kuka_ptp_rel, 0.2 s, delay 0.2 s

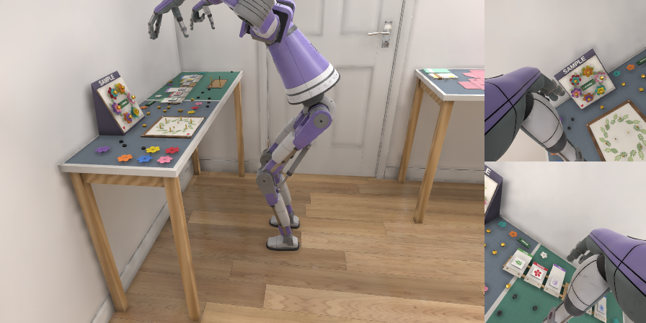R joints 130 51 -64 133 83 -105 77, 410 -137 1148, -1 0 -100, 100 1 -1, 64, tips 15 -7 124, 16 100 125, 6 43 74, -10 40 66. L joints 44 106 17 124 100 -78 37, 399 326 1180, 0 0 -100, -100 0 0, 96, tips 15 12 123, 21 -106 124, 4 -106 125, -13 -107 122. Torso joints 412. Base. Camera -75 1551 1346, 17 -86 -48, -99 -16 -5

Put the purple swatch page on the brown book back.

R: PTP_REL {A1 -5.62, A2 2.32, A3 -2.64, A4 -1.66, A5 -6.81, A6 5.27, A7 -3.59}
R: GRIP(36.8)
R: SET_thumb({thumb_x 0.2, thumb_y 8.0, thumb_z -10.7})
R: SET_index({index_x 0.0, index_y -8.2, index_z -11.5})
L: PTP_REL {A1 0.25, A2 -0.19, A3 -0.10, A4 0.06, A5 -0.06, A6 -0.19, A7 -0.01}
